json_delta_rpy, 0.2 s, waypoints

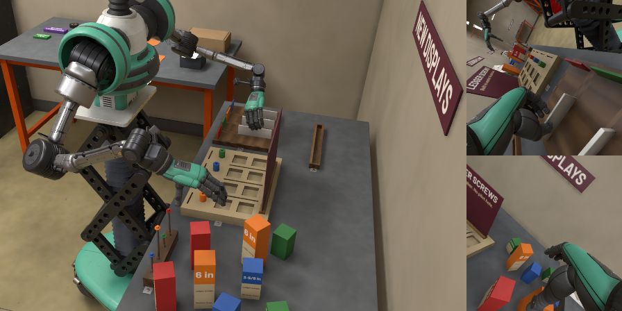R 396 -442 1052, 24 5 -97, 95 19 24, 96, tips 15 -12 123, 21 106 124, 4 106 125, -13 107 122, -28 104 102. L 418 312 849, 29 -12 -95, 22 97 -6, 15, tips 15 -32 125, 21 -62 126, 4 -62 125, -12 -62 122, -28 -64 109. Base. Camera 638 -1320 1804, -15 82 -56, 98 22 5

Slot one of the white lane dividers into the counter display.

{"right": {"thumb": {"thumb_x": -0.1, "thumb_y": 0.1, "thumb_z": 0.0}, "index": {"index_x": 0.0, "index_y": -0.1, "index_z": 0.0}, "ring": {"ring_x": 0.0, "ring_y": -0.1, "ring_z": 0.0}, "little": {"little_x": 0.0, "little_y": -0.1, "little_z": 0.0}}, "left": {"position": {"x": -0.5, "y": 0.8, "z": -14.3}, "rotation": {"roll": 0.1, "pitch": 0.0, "yaw": 0.0}, "grip": 0.06, "thumb": {"thumb_x": 0.0, "thumb_y": -5.0, "thumb_z": 0.0}, "index": {"index_x": 0.0, "index_y": 6.0, "index_z": 0.0}, "middle": {"middle_x": 0.0, "middle_y": 5.0, "middle_z": 0.0}, "ring": {"ring_x": 0.0, "ring_y": 5.0, "ring_z": 0.0}, "little": {"little_x": 0.0, "little_y": 5.0, "little_z": 0.0}}, "base": {"forward": 0.1, "left": 0.1, "turn_left": 0.0}}
